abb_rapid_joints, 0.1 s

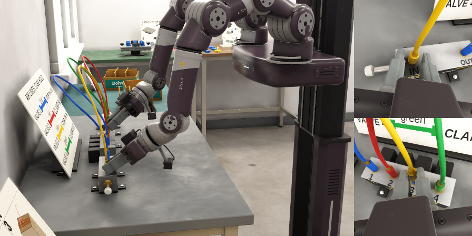R joints -11 45 60 57 -20 -38 7, 591 -33 90, 73 36 -58, 44 -90 0, 13. L joints 24 61 34 71 -53 -44 15, 594 289 72, 76 -27 -59, -33 -95 2, 27. Torso joints 869. Base. Camera 581 1440 532, -14 -95 -28, -99 15 -1
T_ROB_R: MoveAbsJ [-11.5,45.3,59.9,57.1,-19.8,-37.7,7.5], vmax, fine, tool0;
T_ROB_R: g_MoveTo 12.6;
T_ROB_L: MoveAbsJ [23.8,61.3,33.7,70.6,-52.7,-44.1,15.2], vmax, fine, tool0;
T_ROB_L: g_MoveTo 26.6;
Set_torso [868.9];
Set_base [0.0,0.0,0.0];

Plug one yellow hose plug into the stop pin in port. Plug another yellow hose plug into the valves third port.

T_ROB_R: MoveAbsJ [-11.5,44.4,59.9,57.7,-20.0,-37.5,7.7], vmax, fine, tool0;
T_ROB_R: g_MoveTo 0.0;
T_ROB_L: MoveAbsJ [23.7,61.4,33.7,70.5,-52.7,-44.0,15.2], vmax, fine, tool0;
Set_base [-0.2,0.0,0.0];
